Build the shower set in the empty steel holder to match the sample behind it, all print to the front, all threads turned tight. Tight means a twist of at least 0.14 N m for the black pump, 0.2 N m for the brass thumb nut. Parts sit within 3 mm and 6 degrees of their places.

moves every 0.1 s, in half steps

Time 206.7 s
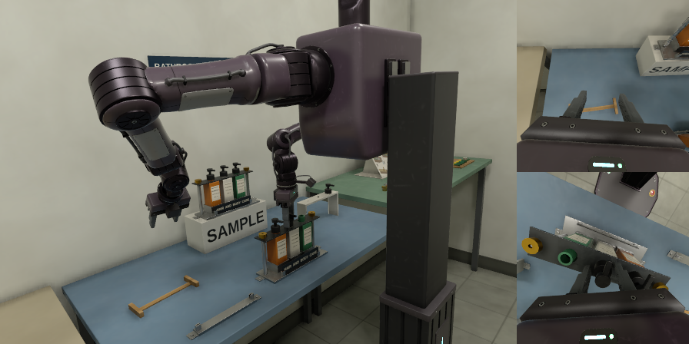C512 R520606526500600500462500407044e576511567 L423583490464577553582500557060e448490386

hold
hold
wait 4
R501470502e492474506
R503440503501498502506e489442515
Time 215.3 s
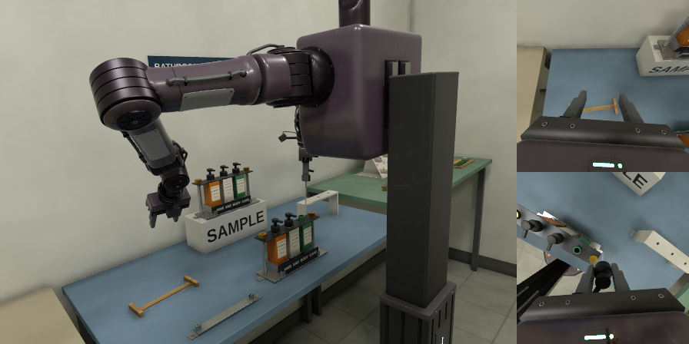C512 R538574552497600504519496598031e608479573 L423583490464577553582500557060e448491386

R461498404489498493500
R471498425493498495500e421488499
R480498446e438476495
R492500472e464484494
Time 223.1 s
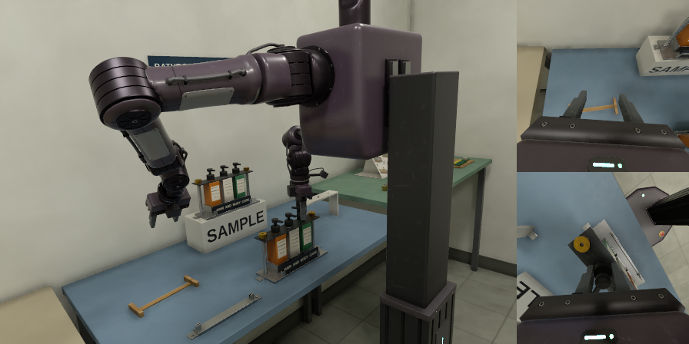C512 R532605537500600501519501402031e593509571 L423583490464577553582500557060e448490386

R503502500498612501500e506516495
R503502500498610501500
R500502500500602500513
R501502502500566500500
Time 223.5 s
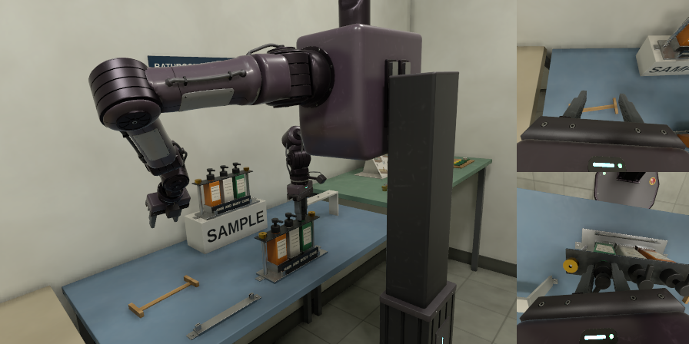C512 R532605537500600500442501418031e594513570 L423583490464577553582500557060e448491386

hold
R503502500
hold
hold
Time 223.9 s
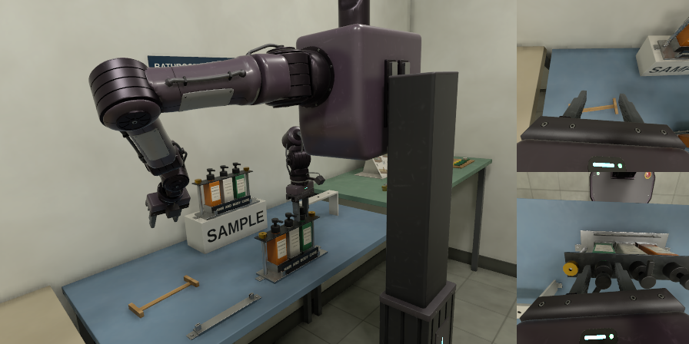C512 R532605537500600500434500425044e594514569 L423583490464577553582500557060e448491386

R502490499
R502450499e492456515
R503416500500494500500e484416524
R503436500500454500500e480416520
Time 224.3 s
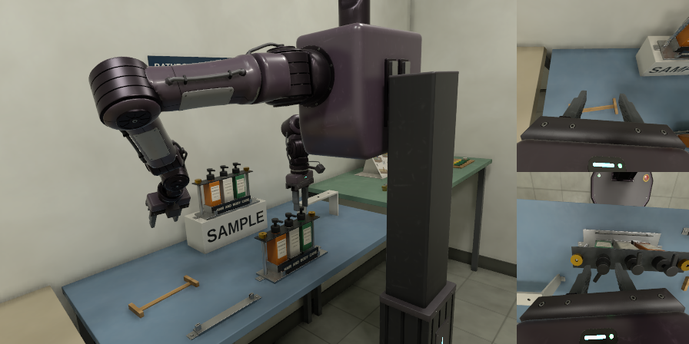C512 R532596537500600500436500423044e593504572 L423582490464577553582500557060e448490386

R503476500500412500500e484450509
R503496500500394500500e486476502
R504500499500390500500
R504500499500390500500
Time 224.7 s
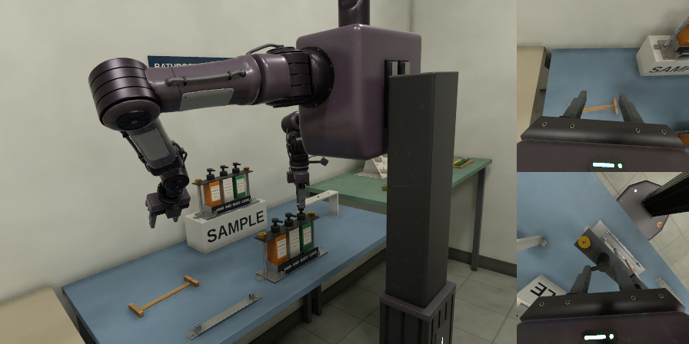C512 R532593537500600500514500401044e591497573 L423583490464577553582500557060e448491386

R502498499500390500500e487482500
R503498500500390500500
R503500500500390500500
R503500497500388500500e487480500
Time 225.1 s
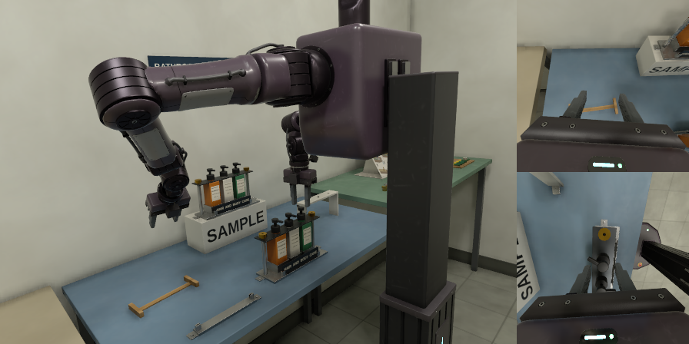C512 R532593537500600500577500436044e589493574 L423583490464577553582500557060e448490386

R503498500500390500500
R503498500501390502500e493492498
R503500500501390502500
R503500500500390500500
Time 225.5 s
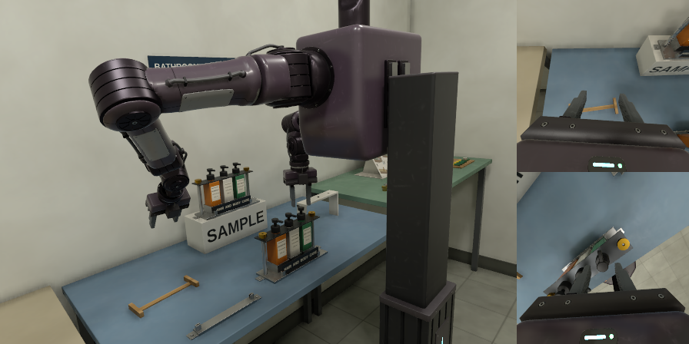C512 R532593537500600500597500525044e587490574 L423583490464577553582500557060e449491386

R503498500500390500500
R503498500500390500500e486476499
R502498499500388500500
R503498500500390500500
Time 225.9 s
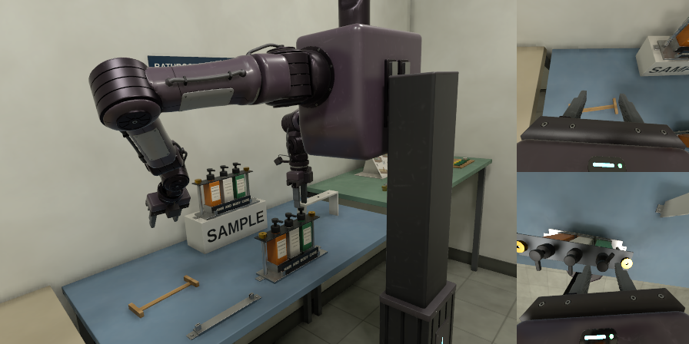C512 R532592537500600500555500583044e585485573 L423583490464577553582500557060e448491386

R504500499500390500500
R504500499500390500500e483478496
R503500500500390500500e490492498
R503498500500390500500
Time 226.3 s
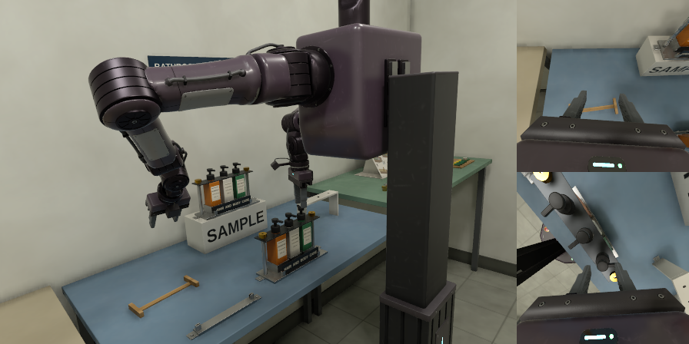C512 R532593537500600500476500597044e583482573 L423583490464577553582500557060e448490386

R503498500498390501500e496492498
R503498500498388501500e503504500
R504508499500396500500
R504548499500436500500
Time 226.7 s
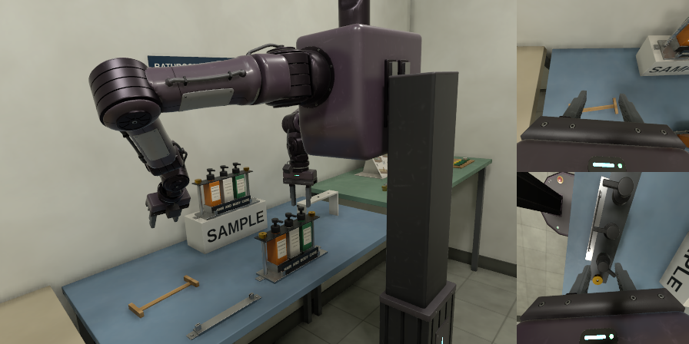C512 R532593537500600500412500548044e582482573 L423583490464577553582500557060e448491386

R501582502e481556496
R503562500e490548498
R503522500501500502500e499522498
Re500504500
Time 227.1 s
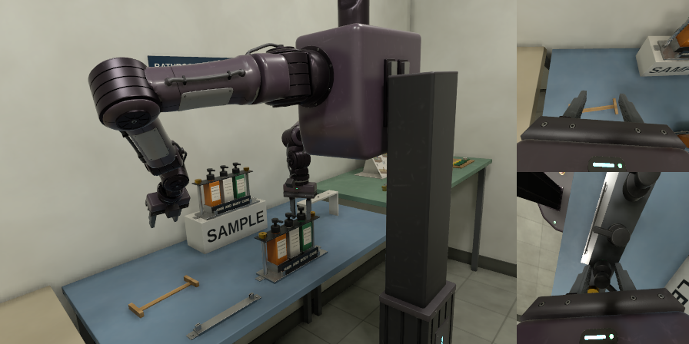C512 R532605538500600500408500539044e580490572 L423583490464577553582500557060e448490386

R504498499500500500482
hold
hold
hold
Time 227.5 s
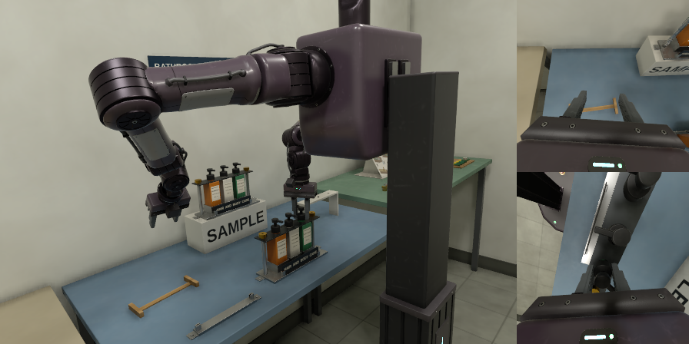C512 R532605537500600500408500540032e580490572 L423583490464577553582500557060e449491386

hold
hold
R504498499501500502493
R503498500501500502504
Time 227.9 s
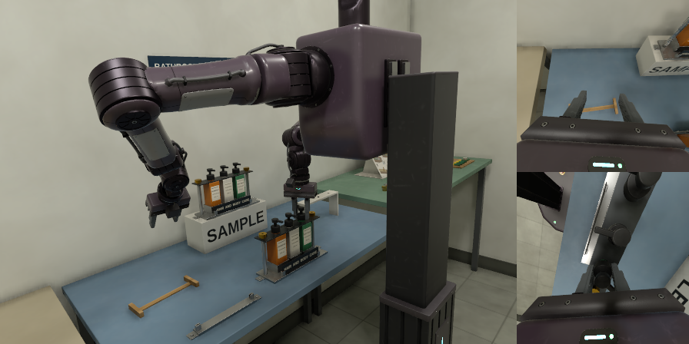C512 R532605537500600500408500539031e580490572 L423583490464577553582500557060e448491386

hold
hold
R502500499
hold
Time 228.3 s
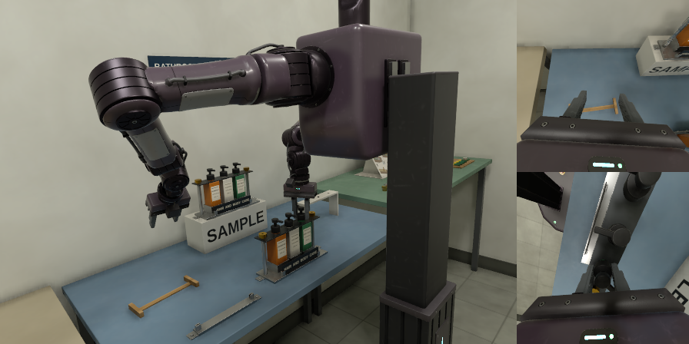C512 R532605537500600500408500540031e580490572 L423583490464577553582500557060e448491386

hold
hold
R503500500498546501500
R503500500498594501500
R502500499501610502500
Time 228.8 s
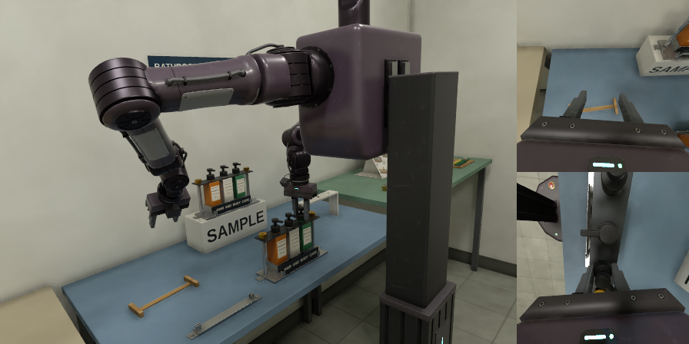C512 R532605537500600500427500568031e582493573 L423583490464577553582500557060e448491386

R502500499501610502500
R503500500501610502500e514518501
R503500500500610500500
R501500502500610500500
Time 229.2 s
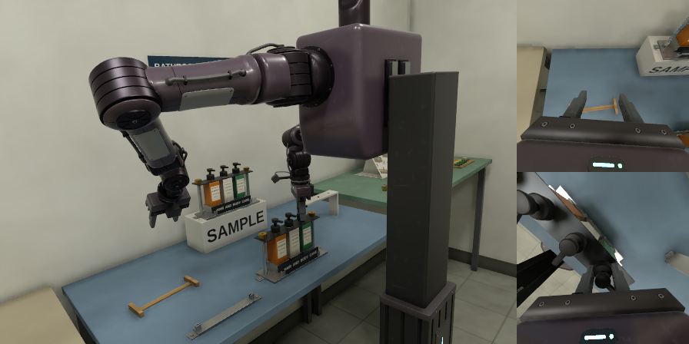C512 R532605537500600500491500600031e585498573 L423583490464577553582500557060e448490386

R501500502501612502500
R503500500501612502500
R503500500501610502500
R503500500500610500500e507518496
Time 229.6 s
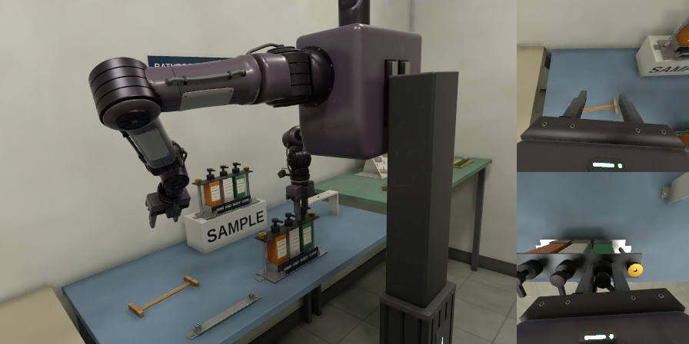C512 R532605537500600500575500566031e589504572 L423583490464577553582500557060e448490386

R503500500500610500500
R503500500500610500500
R503500500500610500500
R503500500500610500500e505516496
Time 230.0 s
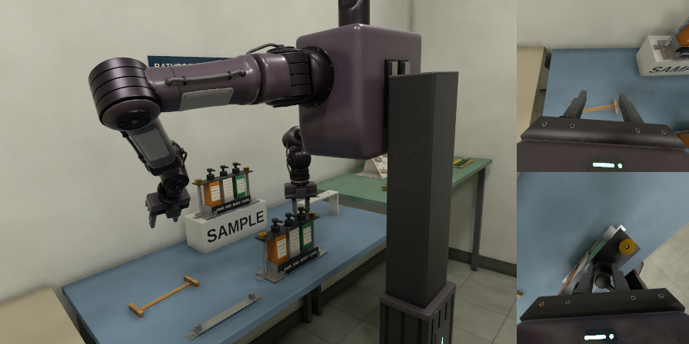C512 R532605537500600500600500499031e592508571 L423583490464577553582500557060e448490386

R503500500500610500500
R503500500500610500500
R503500500500612500500
R503500500500612500500
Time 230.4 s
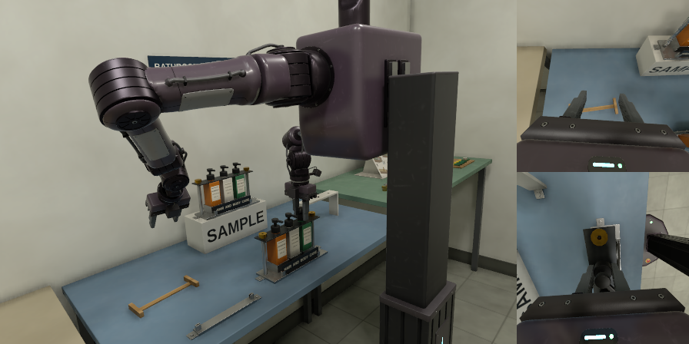C512 R532605537500600500557500418031e594512570 L423583490464577553582500557060e448491386

R503500500500610500500e500508497
R503500500500610500500e494492502
R503500500500610500500
R504500499500610500500
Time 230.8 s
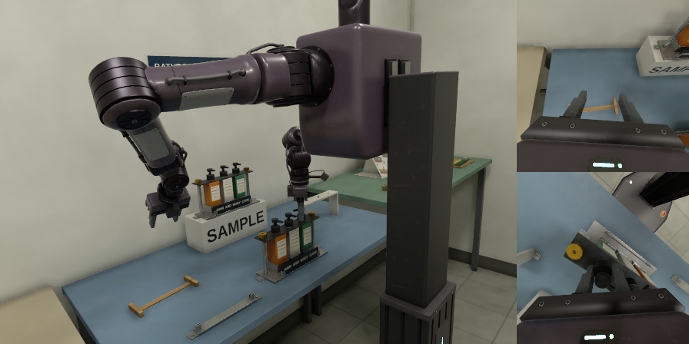C512 R532606537500600500488500401031e594513569 L423583490464577553582500557060e448490386

R504500499500604500513e505512496
R503500500500564500500
R503500500500522500500
hold
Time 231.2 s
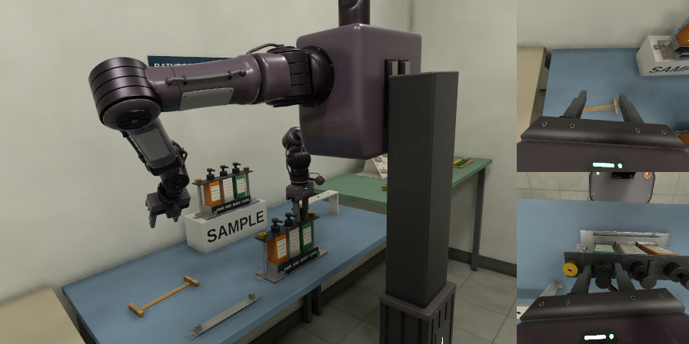C512 R532606538500600500434500425042e595515569 L423583490464577553582500557060e448490386

R502490499
R502450499e492460515
R502414499500492500500e485422526
R503436497500454500500e474410522
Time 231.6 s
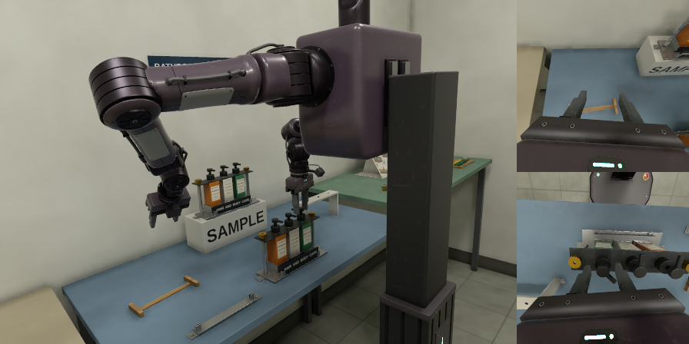C512 R532599538500600500435500424044e594506572 L423583490464577553582500557060e448490386

R504478499500412500500e473430512
R503496500500394500500e481458505
R503500500500390500500
R503500500500390500500
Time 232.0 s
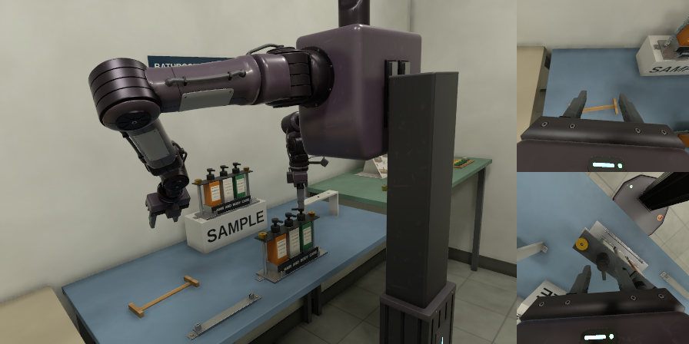C512 R532593537500600500504500400044e590495573 L423583490464577553582500557060e448491386

R503500500500390500500e487480500
R503498500500390500500
R504498499500390500500
R504500499500390500500
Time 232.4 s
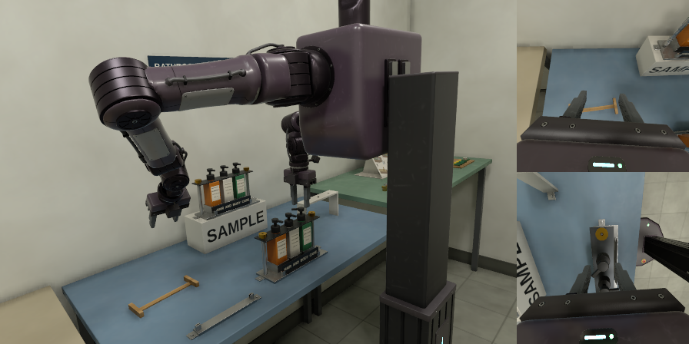C512 R532593537500600500577500436044e588492574 L423583490464577553582500557060e448490386

R503500500500390500500
R503498500501390502500
R503498500501390502500
R502498499500388500500
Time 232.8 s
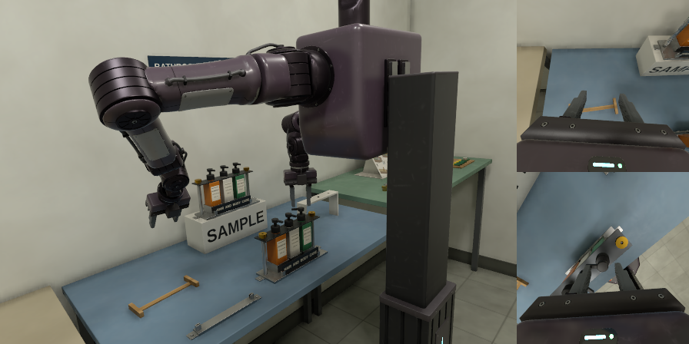C512 R532593537500600500600500503044e586489574 L423583490464577553582500557060e448490386

R502500499500388500500e483478499
R503500500500390500500
R503498500500390500500
R503498500500390500500
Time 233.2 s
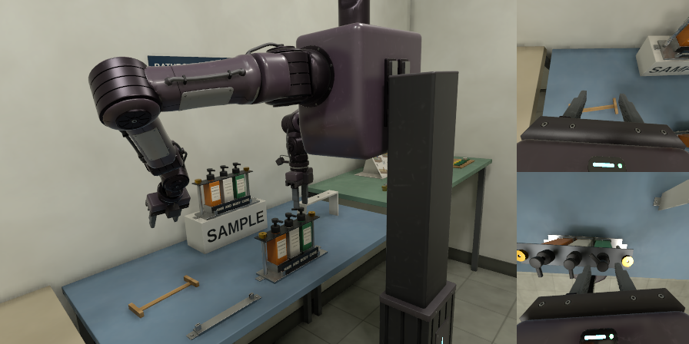C512 R532593537500600500555500583044e584484573 L423583490464577553582500557060e448490386

R504500499500390500500
R504500499500390500500e497494500
R502506499500398500500
R501546502500436500500e496542501
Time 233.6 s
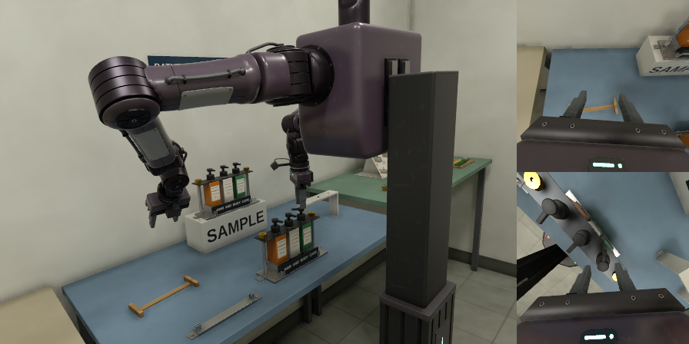C512 R532594537500600500478500598044e582482573 L423583490464577553582500557060e448490386

R503582500
R506564500
R503522500
hold
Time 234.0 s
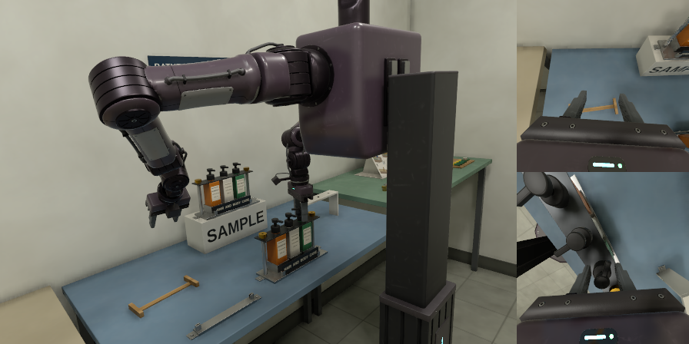C512 R532606538500600500468500595044e580491572 L423583490464577553582500557060e448490386

R503498497501500502482
hold
hold
hold
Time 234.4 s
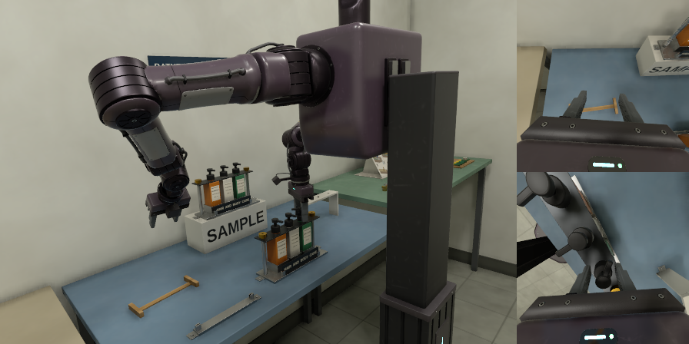C512 R532606537500600501468499595044e580491572 L423583490464577553582500557060e448490386

hold
hold
hold
R504500499498500501493
R504500499498500501504
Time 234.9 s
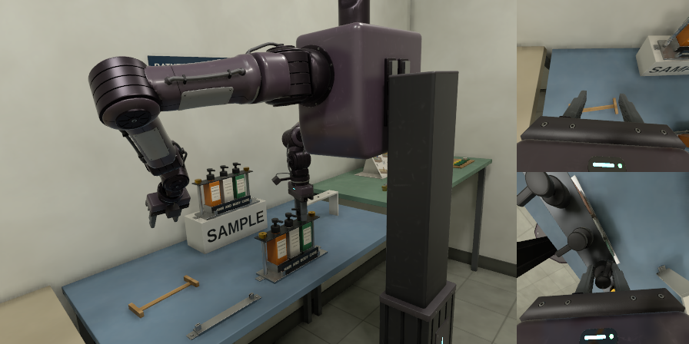C512 R532606537500600501468499595031e581491572 L423583490464577553582500557060e448490386

hold
hold
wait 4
R503500500499544498500
R503500500499588498500
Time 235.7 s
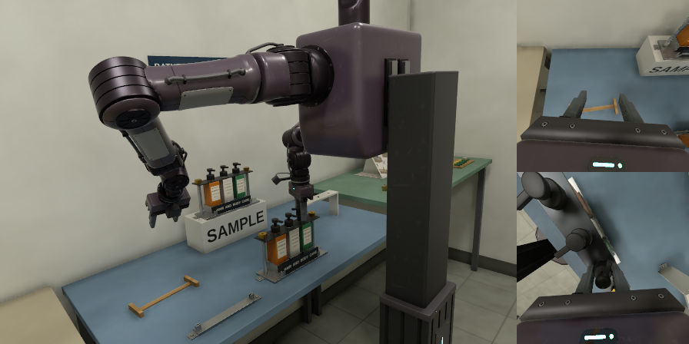C512 R532606537500600500481500598031e581492572 L423583490464577553582500557060e448490386

R503500500498602501500
R503500500498604501500
R503500500500604500500e513522500
R502500499500604500500
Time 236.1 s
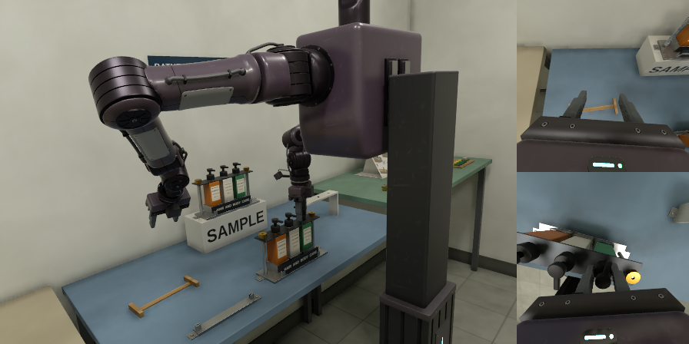C512 R532606537500600500556500583031e585498572 L423583490464577553582500557060e448490386

R502500499500604500500
R503500500500604500500e513518500
R503500500501604502500
R503500500501604502500
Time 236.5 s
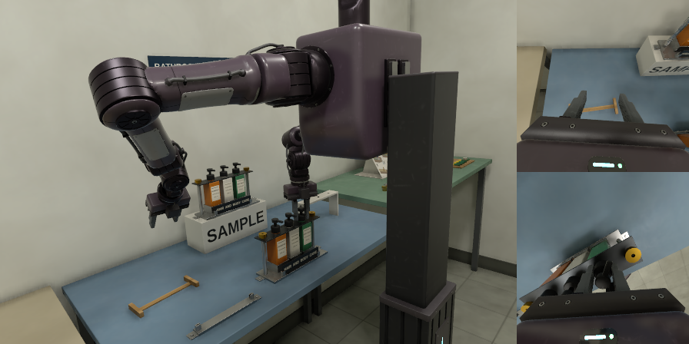C512 R532606537500600500596500529031e588503572 L423583490464577553582500557060e448490386

R503500500500604500500
R503500500500604500500e507516496
R503500500501604502500
R503500500501604502500
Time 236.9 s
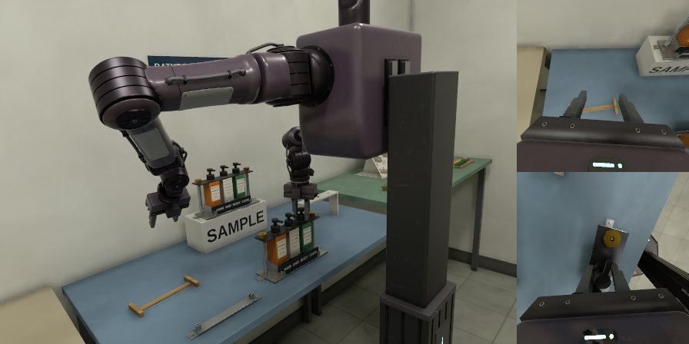C512 R532606537500600500583500444031e591507571 L423583490464577553582500557060e448490386

R503500500500604500500
R501500502500604500500e505516496
R503500500501604502500
R503500500501604502500
